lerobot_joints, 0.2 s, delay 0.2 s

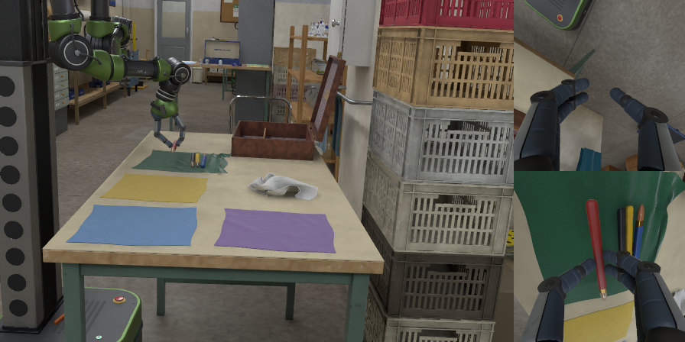R joints -37 0 87 13 -107 36, 375 4 912, 28 0 -96, 96 6 28, 10, tips 0 -13 144, 12 13 146, -12 14 145. L joints 92 -10 119 -14 -76 -149, 62 582 1047, 12 -3 -99, -52 85 -9, 30, tips 0 24 146, 12 -23 147, -12 -23 147. Torso joints 835. Base. Camera 666 -1804 1286, -1 97 -25, 100 2 5
{"right_j1.pos": -37.3, "right_j2.pos": -0.1, "right_j3.pos": 87.2, "right_j4.pos": 12.9, "right_j5.pos": -107.4, "right_j6.pos": 35.6, "right_grip.pos": 8, "right_thumb_x.pos": 0.0, "right_thumb_y.pos": -13.4, "right_thumb_z.pos": 144.1, "right_index_x.pos": 11.5, "right_index_y.pos": 13.2, "right_index_z.pos": 145.5, "right_middle_x.pos": -11.5, "right_middle_y.pos": 13.8, "right_middle_z.pos": 145.4, "left_j1.pos": 91.6, "left_j2.pos": -10.2, "left_j3.pos": 118.9, "left_j4.pos": -13.5, "left_j5.pos": -76.1, "left_j6.pos": -148.8, "left_grip.pos": 24, "left_thumb_x.pos": 0.0, "left_thumb_y.pos": 24.2, "left_thumb_z.pos": 145.6, "left_index_x.pos": 11.5, "left_index_y.pos": -22.7, "left_index_z.pos": 146.6, "left_middle_x.pos": -11.5, "left_middle_y.pos": -23.2, "left_middle_z.pos": 146.8, "t1.pos": 834.7, "forward.pos": 0.0, "left.pos": 0.0, "turn_left.pos": 0.0}

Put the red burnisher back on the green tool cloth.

{"right_j1.pos": -33.5, "right_j2.pos": 6.0, "right_j3.pos": 78.5, "right_j4.pos": 11.0, "right_j5.pos": -106.6, "right_j6.pos": 30.3, "right_grip.pos": 0, "right_thumb_x.pos": 0.0, "right_thumb_y.pos": -7.3, "right_thumb_z.pos": 142.0, "right_index_x.pos": 11.5, "right_index_y.pos": 6.9, "right_index_z.pos": 143.0, "right_middle_x.pos": -11.5, "right_middle_y.pos": 9.1, "right_middle_z.pos": 143.6, "left_j1.pos": 91.7, "left_j2.pos": -10.2, "left_j3.pos": 118.9, "left_j4.pos": -13.5, "left_j5.pos": -76.1, "left_j6.pos": -148.8, "left_grip.pos": 24, "left_thumb_x.pos": 0.0, "left_thumb_y.pos": 24.4, "left_thumb_z.pos": 145.6, "left_index_x.pos": 11.5, "left_index_y.pos": -22.6, "left_index_z.pos": 146.6, "left_middle_x.pos": -11.5, "left_middle_y.pos": -23.3, "left_middle_z.pos": 146.8, "t1.pos": 834.7, "forward.pos": 0.1, "left.pos": 0.1, "turn_left.pos": 0.0}
